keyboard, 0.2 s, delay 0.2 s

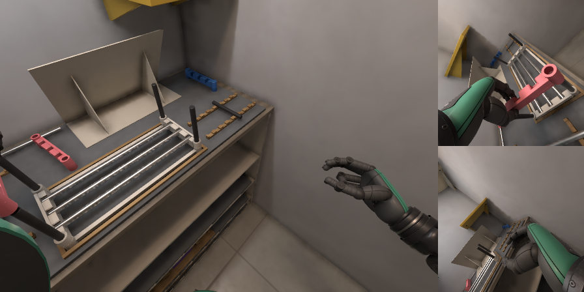R 238 357 251, -95 0 33, 33 0 95, 27, tips 15 26 124, 24 68 126, 6 68 126, -10 40 66, -21 40 59. L -435 267 226, -18 97 17, -68 0 -73, 18, tips 15 -30 124, 24 -62 126, 6 -63 125, -10 -42 56, -22 -42 51. Base. Head 14 43. Camera 500, -1 73 69, 100 2 0

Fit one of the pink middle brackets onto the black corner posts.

L> d1 f3 w1 k1 l1 x15
